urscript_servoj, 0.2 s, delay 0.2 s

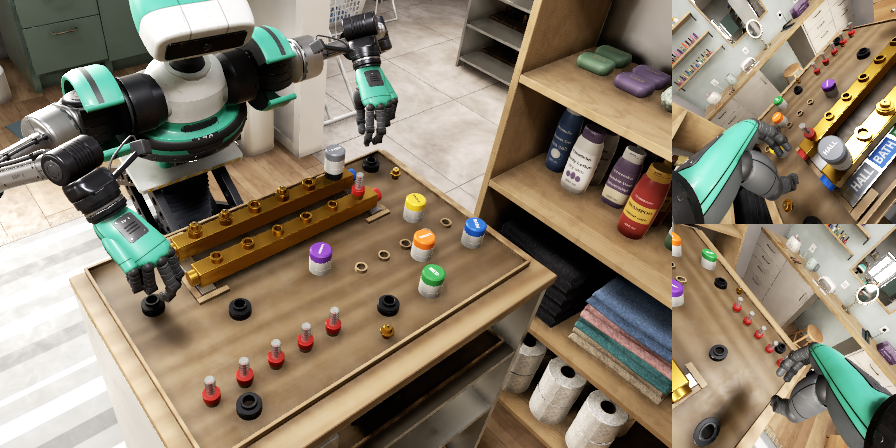R joints 111 67 -66 97 89 -82 11, 581 -299 1023, 0 0 -100, 94 35 0, 28, tips 15 25 124, 24 68 125, 6 68 126, -10 40 66, -21 39 59. L joints 111 91 -57 136 96 -80 33, 421 251 1019, 7 -3 -100, -96 28 -7, 34, tips 15 -22 125, 24 -71 126, 6 -71 125, -9 -40 66, -22 -39 59. Torso joints 130. Base. Camera 1216 -487 1707, -57 49 -66, 60 80 6
servoj([1.9382, 1.1643, -1.1498, 1.6967, 1.5484, -1.4248, 0.1841]) # right
rq_move(182) # right
set_thumb([0.015, 0.025, 0.124]) # right
set_index([0.024, 0.068, 0.125]) # right
set_middle([0.006, 0.068, 0.126]) # right
set_ring([-0.010, 0.040, 0.066]) # right
set_little([-0.021, 0.039, 0.059]) # right
servoj([1.9366, 1.5805, -1.0033, 2.3748, 1.6743, -1.3941, 0.5710]) # left
rq_move(166) # left
set_thumb([0.015, -0.022, 0.125]) # left
set_index([0.024, -0.071, 0.126]) # left
set_middle([0.006, -0.071, 0.125]) # left
set_ring([-0.009, -0.040, 0.066]) # left
set_little([-0.022, -0.039, 0.059]) # left
set_torso([0.130])
set_base([0.000, 0.000, 0.0000])

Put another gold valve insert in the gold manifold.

servoj([1.9379, 1.1640, -1.1503, 1.6964, 1.5474, -1.4248, 0.1838]) # right
rq_move(183) # right
set_thumb([0.015, 0.026, 0.124]) # right
servoj([1.8246, 1.8734, -1.1413, 2.3307, 1.7316, -1.1386, 0.1911]) # left
set_ring([-0.010, -0.040, 0.065]) # left
set_little([-0.021, -0.039, 0.059]) # left
set_base([0.000, 0.000, 0.0001])
